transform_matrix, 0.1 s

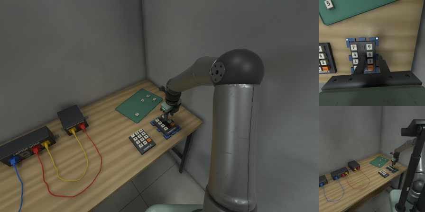R 561 99 58, 7 7 -100, 67 -74 0, 37. Base. Head 0 45. Camera 14 150 683, 71 0 -71, 1 -100 0
matrix: 0.736 0.673 0.073 0.561 0.670 -0.739 0.066 0.099 0.098 0.000 -0.995 0.058; gripper: 0.037
base: 0.000 0.000 0.000
head: 0.006 0.784

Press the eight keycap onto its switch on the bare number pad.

matrix: 0.677 0.729 0.101 0.603 0.722 -0.684 0.104 0.124 0.145 0.002 -0.989 0.064
head: 0.009 0.781
